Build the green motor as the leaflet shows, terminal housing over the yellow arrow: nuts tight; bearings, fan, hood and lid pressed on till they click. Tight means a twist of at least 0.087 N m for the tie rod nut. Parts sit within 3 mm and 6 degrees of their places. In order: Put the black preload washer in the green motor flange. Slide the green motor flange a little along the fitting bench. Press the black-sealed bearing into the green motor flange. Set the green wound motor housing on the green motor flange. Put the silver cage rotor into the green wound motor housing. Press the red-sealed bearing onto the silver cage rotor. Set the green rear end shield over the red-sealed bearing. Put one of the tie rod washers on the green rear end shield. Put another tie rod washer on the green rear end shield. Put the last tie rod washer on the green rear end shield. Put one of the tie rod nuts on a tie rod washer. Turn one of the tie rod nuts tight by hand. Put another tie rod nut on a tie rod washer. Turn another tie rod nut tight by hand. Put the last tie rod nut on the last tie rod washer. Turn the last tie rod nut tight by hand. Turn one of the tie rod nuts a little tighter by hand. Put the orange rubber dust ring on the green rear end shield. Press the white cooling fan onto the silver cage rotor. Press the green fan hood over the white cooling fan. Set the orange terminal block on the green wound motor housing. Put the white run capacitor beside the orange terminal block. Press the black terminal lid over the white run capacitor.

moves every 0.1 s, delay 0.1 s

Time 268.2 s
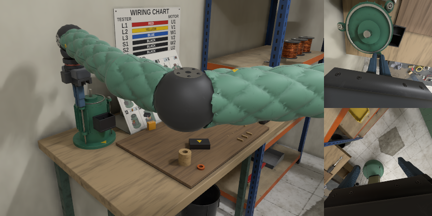C522 R723543574500600500596500528110e832541538 L429583459502600499568498427009e509541362

L503498498500500500500
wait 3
L503498498500500500514
L503498498500500500507
hold
hold
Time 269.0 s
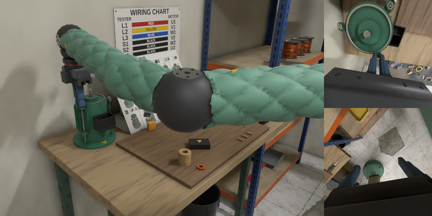C522 R723543574500600500596500528110e832541537 L429583459502600499568498427019e509541362

hold
hold
L502498498501499501500
L501499497501485502500
L500499496500465502500
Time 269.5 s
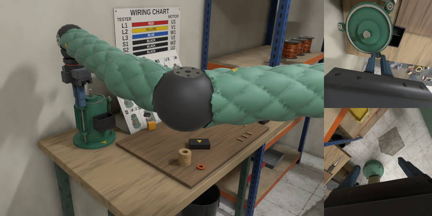C522 R723543574500600500596500528110e832541538 L430583459501600500570499429016e510540362

L501498496500452501500
L503498497500448500500
L504498497500447500500
L504498498500450500500
L503498498500465501500
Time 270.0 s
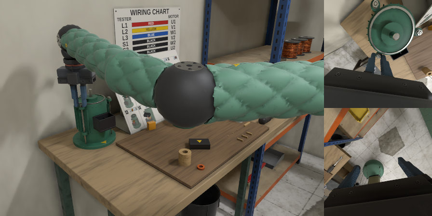C522 R723543574500600500596500528110e832541537 L430583458501600500600499506016e510538361

L503498498500485501484
L503498497500497500500
hold
hold
hold
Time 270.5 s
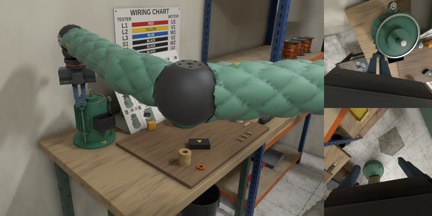C522 R723543574500600500596500528110e832541537 L430583458500600500596500528009e510537360

L501498497501505500500
L501498497501510501500
L501498497500513501500
L501498497499514501500
L501498497500514500500
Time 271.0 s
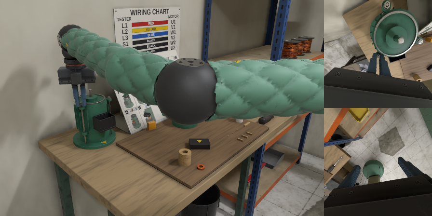C522 R723543574500600500596500528110e832541537 L430583458500600500599500515009e510536360

L501498497500514500500
L501498497500510501500
L501498497500505501500
hold
hold
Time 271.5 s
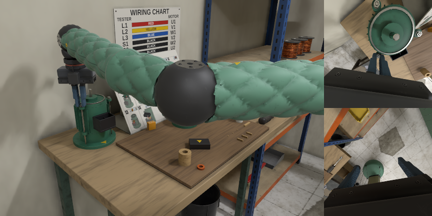C522 R723543574500600500596500528110e832541538 L430583458501600500600499500009e510537360

L503498498500500500500
hold
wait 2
L502498497500500500515
L502498497500500500508
hold
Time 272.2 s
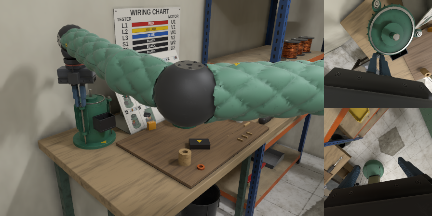C522 R723543574500600500596500528110e832541537 L430583458501600500600499500009e510537360

hold
L503499498
hold
hold
hold
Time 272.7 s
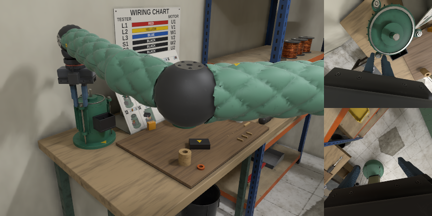C522 R723543574500600500596500528110e832541537 L430583458501600500600499500017e510537360

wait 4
L502498497500501501500
L502498496
hold
hold
hold
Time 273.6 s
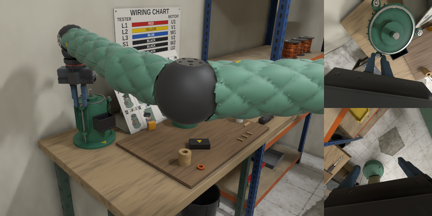C522 R723543574500600500596500528110e832541537 L430583458500600500600500499017e510536360

L502497498
L503488499500496500500
L504478500500491500500
L507473503500481500500
L510475506500471500500
L512478508500465501500
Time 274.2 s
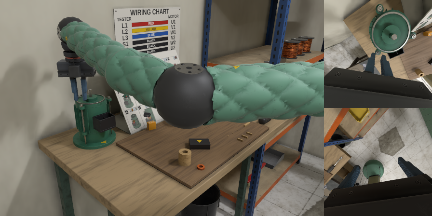C522 R723543574500600500596500528110e832541537 L431576459501600500599499512017e510539362

L513482509500464501500
L513484509500465500500
L512485509500464500500
L512488509500464500500
L513490509500463500500e498513517
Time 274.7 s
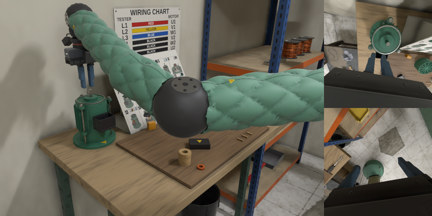C522 R723543574500600500596500528110e832541538 L436567465500600500573500568017e509547367

L512494508500464500500e499507512
L512496508500464500500e499508512
L512502509500464500500e500514512
L512507510500464500500
L512511510500463500500
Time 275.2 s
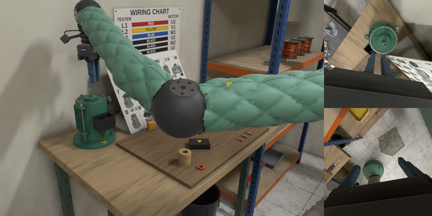C522 R723543574500600500596500528110e832541537 L441565470500600500517500599017e508549370

L512512510500463501500
L512511509500464501500
L513512509501463500500
L512513508501465500500
L511514508500466500500
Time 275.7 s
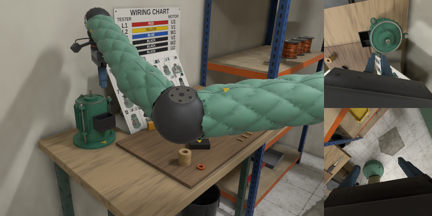C522 R723543574500600500596500528110e832541538 L447572476500600500454500589017e509553371

L509517506500474500500
L506518504500484500500
L504511500500492500500
hold
hold
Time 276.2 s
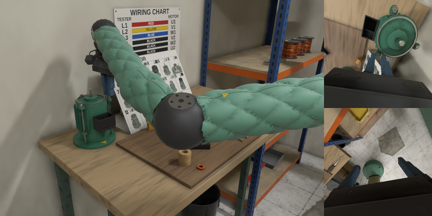C522 R723543574500600500596500528110e832541538 L450581480500600499423501564017e509556372

L501498498
hold
hold
hold
hold
L502502498
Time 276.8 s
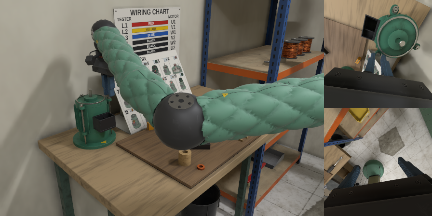C522 R723543574500600500596500528110e832541538 L450581479500600499423501563017e509556372

L503506499501504500490
L503505498501523500500
L502501497501545500500
L502499496500556500500
L502499496500560501500
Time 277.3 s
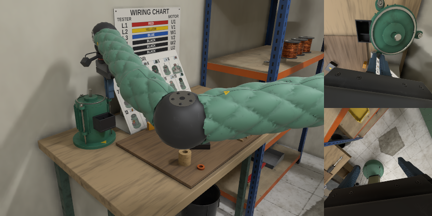C522 R723543574500600500596500528110e832541538 L451582479500600500455500589010e509554370

L501499496500559501500
L501499496500554500500
L501498497500535500500
hold
hold
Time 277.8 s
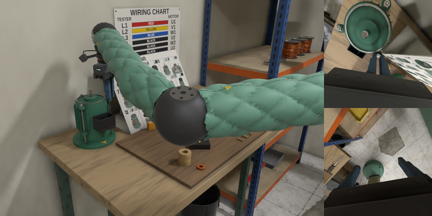C522 R723543574500600500596500528110e832541538 L451583478500600500536500593009e509551368

L501498498500500500500
hold
hold
L502499499500476501506
L502499500500453501500
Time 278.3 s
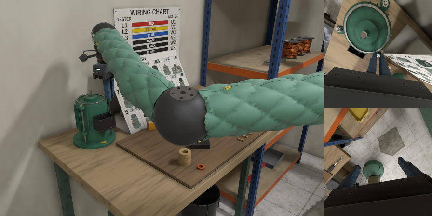C522 R723543574500600500596500528110e832541538 L451583478500600500535500594009e509551368

L501499501500442500500e500515512
L501499501501441500500
L501498501500440500500
L501497500500448500492
L501498499500488500500
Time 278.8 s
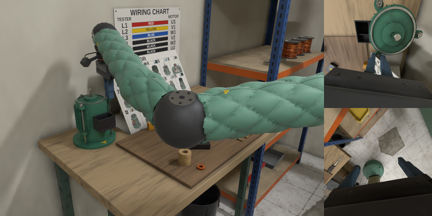C522 R723543574500600500596500528110e832541538 L450583479500600500439500579015e509554370

L502498497500530501500
L502498496500553501500
L502498496500559500500
L501498496500559500497
L501498496500555500500
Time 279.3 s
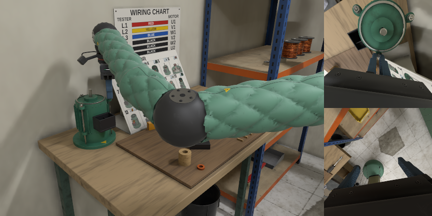C522 R723543574500600500596500528110e832541538 L451583479500600500495500600009e509553369

L501498497500536500500
L501498498500515500500
hold
hold
L501498498501499500506
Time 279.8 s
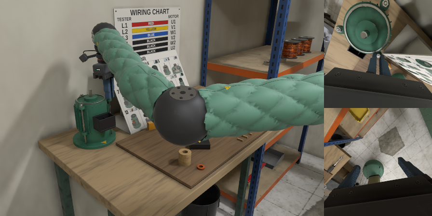C522 R723543574500600500596500528110e832541538 L450583478500600500537500593009e509551368

hold
hold
hold
L502498498500496501500
L502498499500479501500
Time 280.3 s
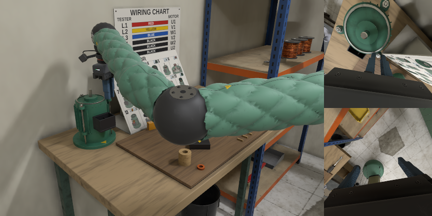C522 R723543574500600500596500528110e832541538 L450583478500600501536499593015e509551368

L502498499500460500500
L502498500500449500500
L501499500500447500500
L501499501500446500500
L501498500500450500500
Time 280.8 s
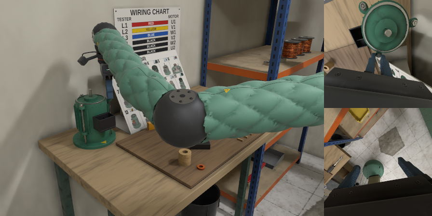C522 R723543574500600500596500528110e832541538 L450583479500600500464500593015e509553369

L501498499500467500500
L501498498500487500485
hold
hold
hold
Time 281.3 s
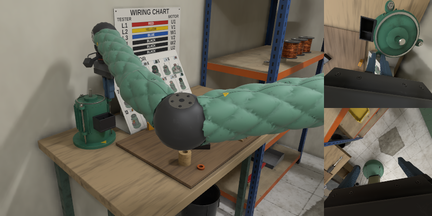C522 R723543574500600500596500528110e832541538 L450583479500600500431500572009e509555370

L502499498500502500500
L502499498500512500500
L502499498500522500500
L502499497500528500500
L502499497501529500500
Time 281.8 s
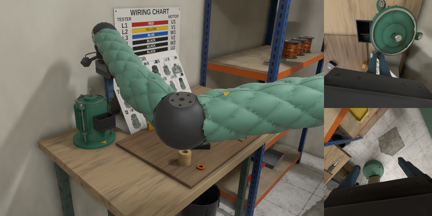C522 R723543574500600500596500528110e832541538 L450583479500600500448500585009e509555370

L502499497500529500500e500501503
L502499497500529500500
L502499497500529500500
L502499497500529500500
L502499497500530500500
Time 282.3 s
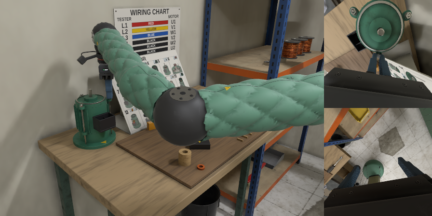C522 R723543574500600500596500528110e832541538 L450583479500600500497500600009e509552369

L502499497500528500500
L502498497500518500500
hold
hold
hold
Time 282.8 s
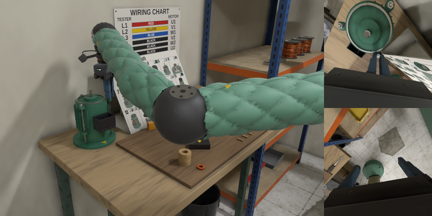C522 R723543574500600500596500528110e832541538 L450583478500600500529500596009e509551368

L502498497500500500514
L502498497500499500507
hold
L501498498
L501498499500489500500
L502499500500469500500
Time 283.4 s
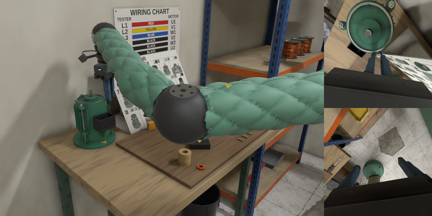C522 R723543574500600500596500528110e832541538 L450583478500600500528500596016e509550368

L502498500500453500500
L501498500500448500500
L501498500500448501500
L501499500500447501500
L500498499500457500500
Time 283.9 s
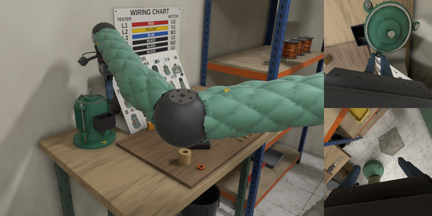C522 R723543574500600500596500528110e832541538 L450583479500600500456500590016e509553369

L500498499500478500500
L501498499500494500484
L502499498
hold
hold
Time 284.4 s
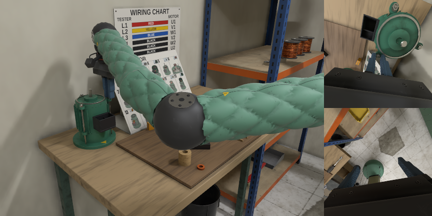C522 R723543574500600500596500528110e832541538 L450583479500600500425500566010e509555370

hold
hold
L502498498500503500500
L502498498500509500500
L502498498500514500500
L502498498500515500500
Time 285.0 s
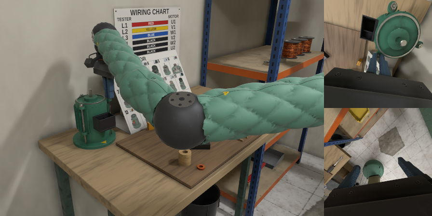C522 R723543574500600500596500528110e832541538 L450583479500600500429500570009e509555370

L502498498500515500500
L502498497500516500500
L502498497500516500500
L502498497500516500500
L502498497500513500500
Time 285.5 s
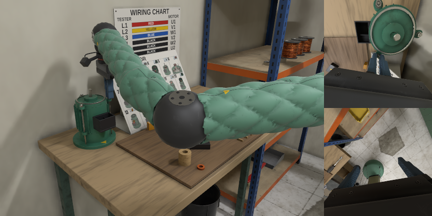C522 R723543574500600500596500528110e832541538 L450583479500600500450500587009e509554370

hold
L502498498
hold
hold
L502498498500503500500
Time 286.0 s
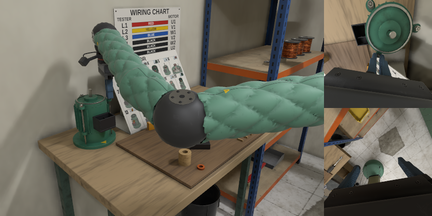C522 R723543574500600500596500528110e832541537 L450583479500600500460500592009e509553369

L502498498500506500500
L502498498500508500500
L502498498500508500500
L502498497500508500500
L502498497500509500500
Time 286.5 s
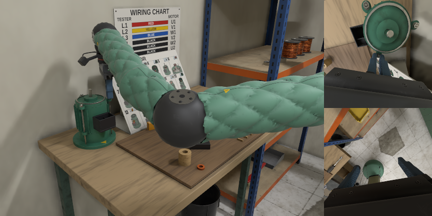C522 R723543574500600500596500528110e832541537 L450583479500600500468500595009e509553369

L502498497500509500500
L502498498500508500500
hold
L502498498
hold
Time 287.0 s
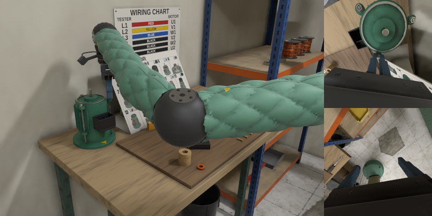C522 R723543574500600500596500528110e832541537 L450583479500600500480500598009e509553369

L502498498500501500500
L502498498500501500514
L502498498500501500508
hold
hold
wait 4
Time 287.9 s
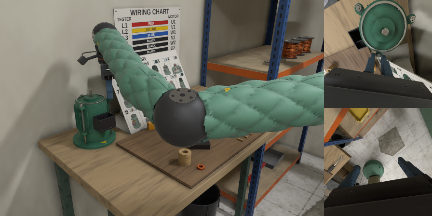C522 R723543574500600500596500528110e832541538 L451583479500600500481500598017e509553369

L501498498
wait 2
L502489498
L504480496
L513479489e500477489
L524484481
L531490475e507438463
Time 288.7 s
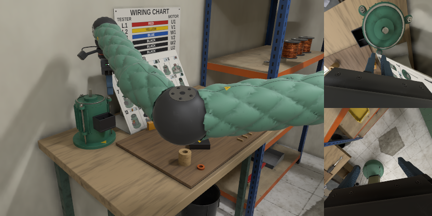C522 R723543574500600500596500528110e832541538 L452578478500600500481500598017e509548367

L536501473501501500500e511444465
L537510472501501500506e513453470
L540516471500501499500e516454471
L543518469500501499500e518455473
L545517467e519462473
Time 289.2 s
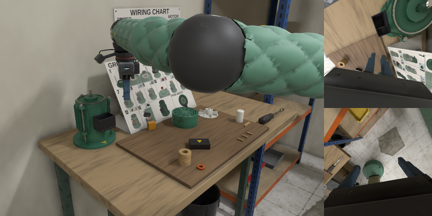C522 R724543574500600500596500528110e832541537 L470580465499600500482500598021e516515347

L546516466501501499500e519468476
L545516467
L546517467500501499507
L544517468
L545518467500501499506
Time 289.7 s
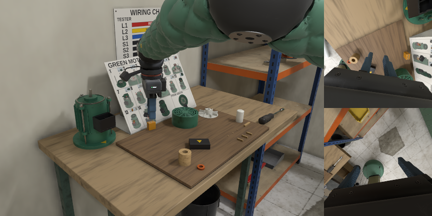C522 R723543574500600500596500528110e832541538 L492589449499600501483499599030e527495333

L545517468500501500500
L546517468500502500500
L545516468
L544518467
L539523471
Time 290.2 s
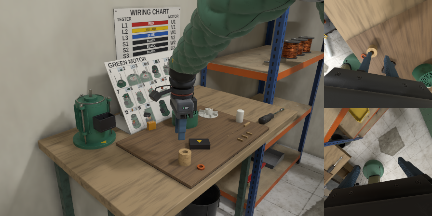C522 R723543574500600500596500528110e832541538 L514599432499600501486499599036e538483323

L534529476500501499500
L521529485e493506505
L510525492e488513508
L504515497
hold
